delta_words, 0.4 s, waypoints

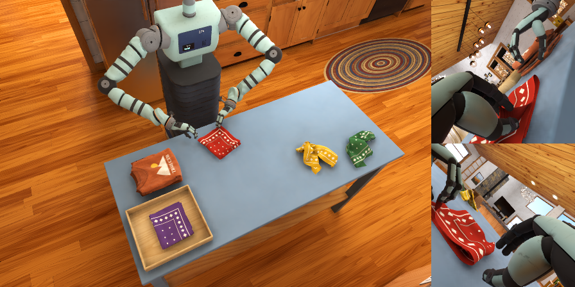R -85 1208 874, 57 79 -24, 73 -62 -31, 32, tips 12 18 104, 18 62 105, 4 62 106. L 53 1231 964, -26 78 -57, 33 62 71, 10, tips 13 -28 104, 18 -51 105, 3 -52 105. Base. Camera 2098, 2 82 57, 100 -3 0

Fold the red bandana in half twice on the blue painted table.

R right 0 open 1t500500500i500500500m500500500 L right 11 down 6 away 29 tipaway 25 tipright 12 open 15t500508500i500492500m500493500 B500500500
